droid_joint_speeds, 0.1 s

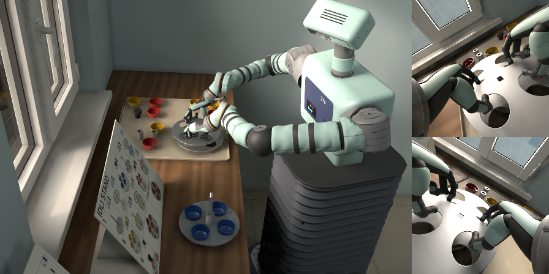R joints -7 61 1 125 59 -63 72, 415 -352 49, 11 32 -94, 96 -27 2, 18, tips 14 18 91, 14 58 92, 5 37 53. L joints 89 -4 -87 69 55 -64 118, 437 -269 50, -7 -33 -94, -96 27 -2, 18, tips 14 -18 91, 14 -59 92, 5 -38 53. Torso joints 221. Base. Camera 842 1094 1070, -25 -77 -58, -96 28 5

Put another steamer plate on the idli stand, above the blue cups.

[0.12, 0.05, -0.01, 0.15, 0.05, -0.23, 0.23, 0.97, 0.000, 0.000, 0.000, 0.000, 0.000, 0.000, 0.000, 0.000, 0.000, 0.05, 0.20, 0.07, 0.31, 0.07, -0.20, 0.13, 0.97, 0.000, 0.000, 0.000, 0.000, 0.000, 0.000, 0.000, 0.000, 0.000, 0.000, 0.000, 0.000, 0.00]
